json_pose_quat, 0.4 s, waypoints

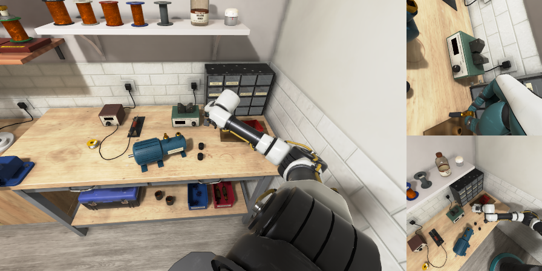R 472 -585 957, 0 -42 -91, 100 -6 3, 0, tips 15 35 124, 16 55 126, 6 45 63, -10 42 56, -22 42 51. Base. Head -46 42. Camera 64 -66 1465, 50 -53 -68, -72 -70 2
{"arm": {"position": [0.472, -0.585, 0.957], "rotation": [0.158, 0.713, 0.668, -0.145], "gripper": 0.000, "thumb": [0.015, 0.035, 0.124], "index": [0.016, 0.055, 0.126], "middle": [0.006, 0.045, 0.063], "ring": [-0.010, 0.042, 0.056], "little": [-0.022, 0.042, 0.051]}, "base": [0.000, 0.000, 0.000], "head": [-0.799, 0.728]}

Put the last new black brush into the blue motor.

{"arm": {"position": [0.502, -0.486, 0.991], "rotation": [0.194, 0.537, 0.816, -0.093], "thumb": [0.016, 0.047, 0.120], "index": [0.018, 0.043, 0.121], "ring": [-0.011, 0.042, 0.056], "little": [-0.021, 0.041, 0.051]}}
